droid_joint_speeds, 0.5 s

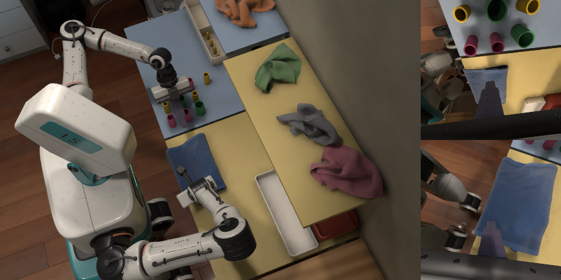R joints 109 16 -132 123 88 -27 -1, 291 13 18, -9 37 -92, 98 21 -1, 0. L joints 106 83 -114 124 -69 63 -55, 350 242 106, 2 -50 -86, 100 4 0, 0. Torso joints 302. Base. Camera 267 -600 1515, 9 46 -88, 93 -35 -9

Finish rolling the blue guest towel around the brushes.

[-0.04, 0.09, 0.07, 0.03, -0.03, -0.09, -0.01, 1.00, -0.02, 0.01, -0.02, 0.00, -0.01, -0.04, -0.02, 0.88, 0.003, 0.000, 0.000, 0.000]
